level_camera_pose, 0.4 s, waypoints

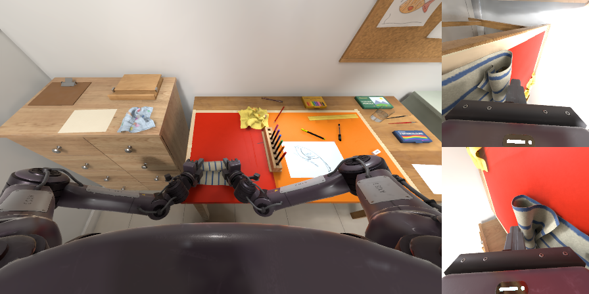R 23 625 339, -31 45 84, 0 88 -47, 0. L -95 626 338, 30 44 84, 0 -88 47, 0. Base. Head 0 56. Camera 1408, 0 83 56, 100 0 0
R506656335469545584500588453000 L476656334530544584500412547000 B500500500 E500500

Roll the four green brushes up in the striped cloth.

R506656334470545584501588452004 L476656334530544584500412547002 E499500
